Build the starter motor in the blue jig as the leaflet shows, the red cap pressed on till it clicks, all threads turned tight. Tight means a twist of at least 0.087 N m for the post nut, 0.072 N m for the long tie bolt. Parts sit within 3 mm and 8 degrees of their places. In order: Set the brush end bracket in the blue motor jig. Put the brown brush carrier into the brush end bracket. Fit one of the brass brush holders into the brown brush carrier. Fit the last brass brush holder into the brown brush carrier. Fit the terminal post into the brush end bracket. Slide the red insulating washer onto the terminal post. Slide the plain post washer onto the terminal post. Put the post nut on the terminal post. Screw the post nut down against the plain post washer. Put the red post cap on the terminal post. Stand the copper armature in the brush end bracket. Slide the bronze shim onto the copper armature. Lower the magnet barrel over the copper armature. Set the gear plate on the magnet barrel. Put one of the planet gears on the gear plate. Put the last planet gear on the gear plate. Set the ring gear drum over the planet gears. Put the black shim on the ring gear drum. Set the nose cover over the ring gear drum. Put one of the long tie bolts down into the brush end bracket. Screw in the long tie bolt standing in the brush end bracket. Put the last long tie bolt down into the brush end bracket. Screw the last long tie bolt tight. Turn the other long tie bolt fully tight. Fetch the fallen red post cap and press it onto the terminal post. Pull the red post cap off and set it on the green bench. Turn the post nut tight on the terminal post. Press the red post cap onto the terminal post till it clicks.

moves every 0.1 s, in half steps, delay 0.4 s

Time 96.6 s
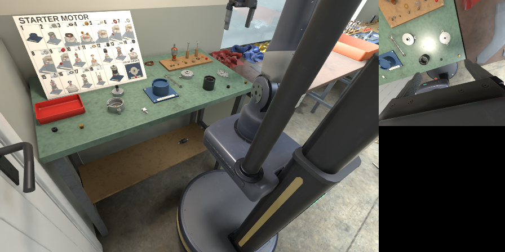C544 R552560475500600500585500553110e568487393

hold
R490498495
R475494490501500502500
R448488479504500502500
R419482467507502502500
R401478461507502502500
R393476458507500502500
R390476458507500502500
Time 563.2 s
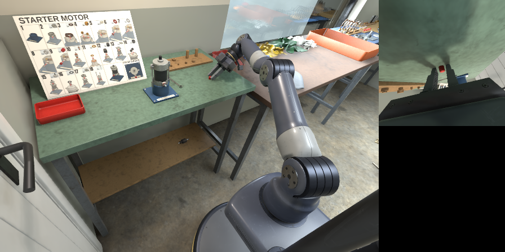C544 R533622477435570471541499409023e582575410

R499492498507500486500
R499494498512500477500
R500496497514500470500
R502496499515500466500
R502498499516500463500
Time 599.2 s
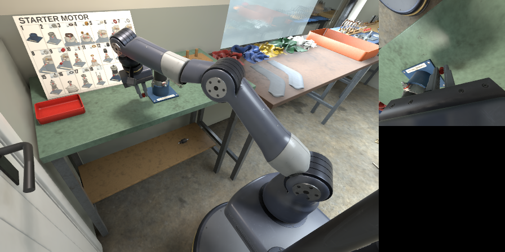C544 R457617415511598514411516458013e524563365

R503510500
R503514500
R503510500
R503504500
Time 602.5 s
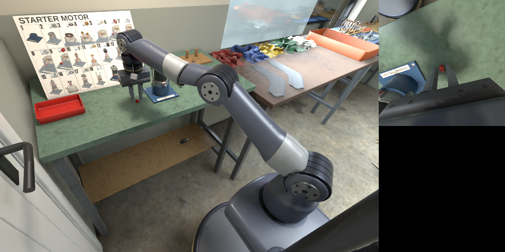C544 R452620414500600499415500448023e524568370

hold
hold
hold
hold
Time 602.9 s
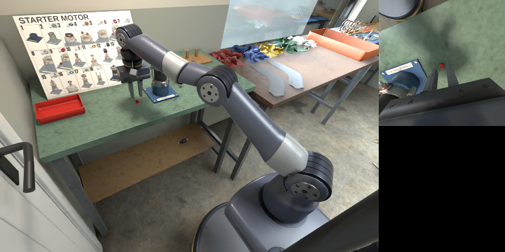C544 R452617414500600499415500448023e523569370

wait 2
R507482499501502502494
R513460497505502503500
R521428497508504506500
R527404495511508506500
R537392497515510508500
R544388496518512508500
R551388498519516507500
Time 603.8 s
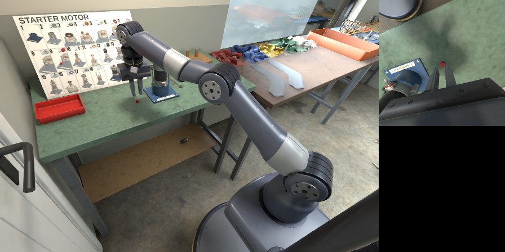C544 R453613414499600501414500449017e525565369

R558390500521520506500
R568394502524522506500
R576398506526526506500
R584404509529530506500
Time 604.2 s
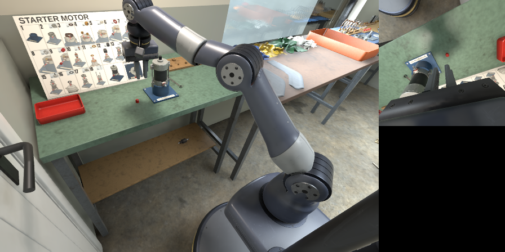C544 R460591414493599512411499455017e535549363

R588412514532532507500
R598416519538536507500
R603422522542540509500
R606430528548542506500
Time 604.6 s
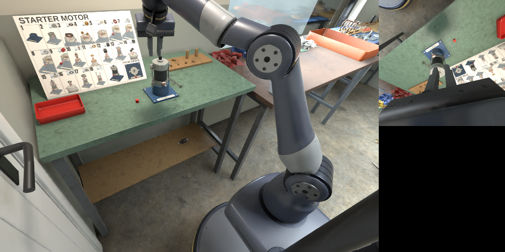C544 R474568415492595531404501471017e548535354

R609432535556544507500
R603440540565540508500
R589448542572532507500
R556462541578518504500
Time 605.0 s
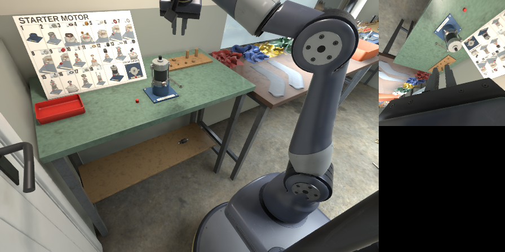C544 R494550419498583556400499497017e565525343

R522480534579504500500
R477510522570486495500
R444534511556470491500
R422560501541460489500
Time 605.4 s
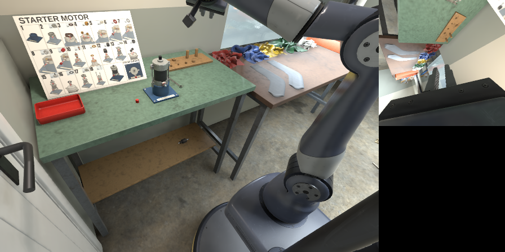C544 R516537427515549586404487524017e579520334

R418578491526456488500
R419594482514456485500
R428596477505460485500
R437604473498462486500
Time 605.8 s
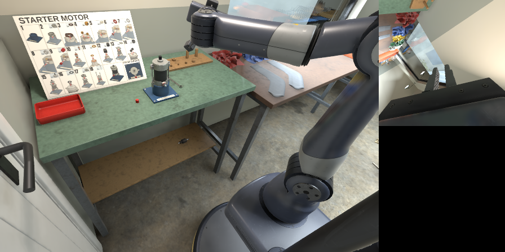C544 R513538432506500600402480506017e581520333

R446608470493466485500
R454612471493470485500
R464614473492474488500
R476618481493482492500
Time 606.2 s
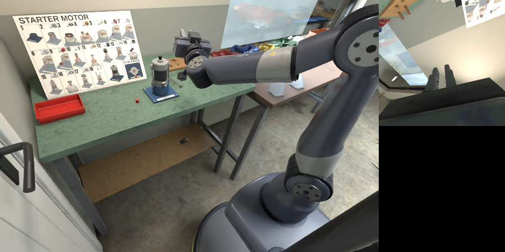C544 R495558429474489596404491473017e574521337

R487616490496490495500
R491602502
R495580510499498498500
R495550512
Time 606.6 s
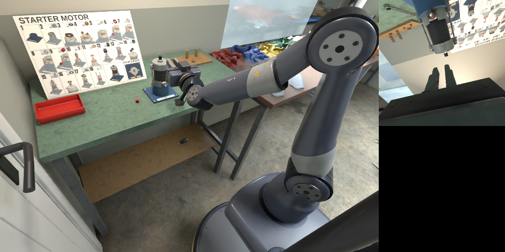C544 R485582422452497588412499452017e565524342

R496524511
R500508506
hold
hold
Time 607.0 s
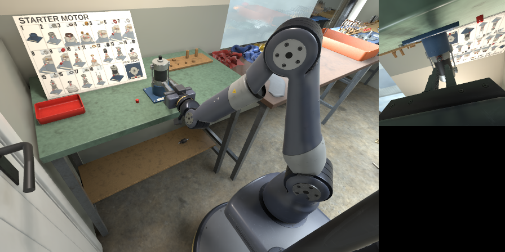C544 R482605422448500586414500448017e551532350

hold
hold
R501498502519500467500
R500498503541500434500
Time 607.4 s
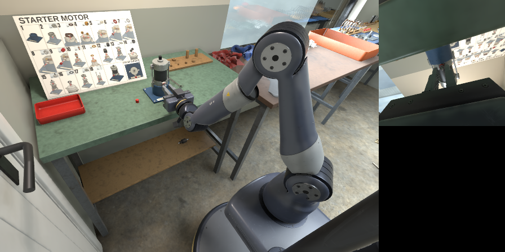C544 R482608423448500585415500448017e548534352

R500498503550500417500
R500500503552502416500
R498498504553502415500
R498498504552500413500
R501498504550500414500
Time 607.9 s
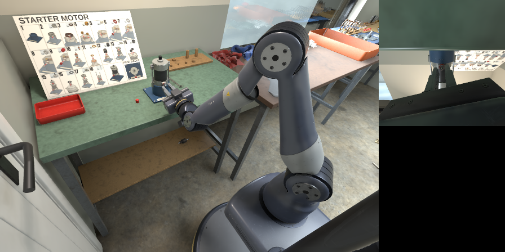C544 R481608424448500585421537451017e548534352

R501498504546500421500
R498498504541500431500
R498498504532500446500
R500500506519500470500
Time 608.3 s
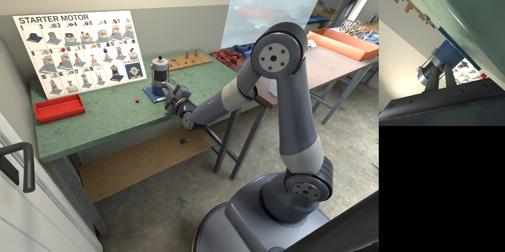C544 R481608425448500585464590478017e548535353

R501498504506500489490
R501498502
hold
hold
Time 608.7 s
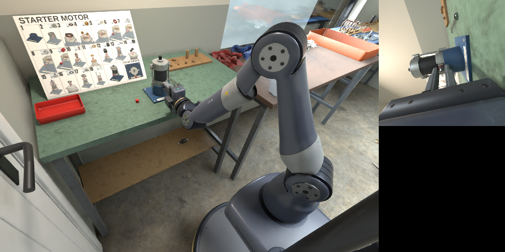C544 R480608426448501585509600505017e548535353

hold
R502502499498500501497
hold
hold
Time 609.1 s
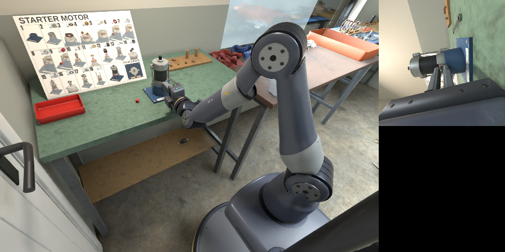C544 R480608426448500585511599506009e548535353

R503502500476500539500
R503502500451500579500
R503502500442500595500
R503502500440500599500
R503502500442500598500
R502502499442498598500
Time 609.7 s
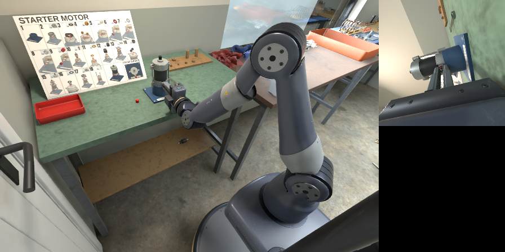C544 R480608426448500585491599495009e548535354

R502502499442498598500
R503502500440500596500
R503502500440500596500
R503502500440500596500
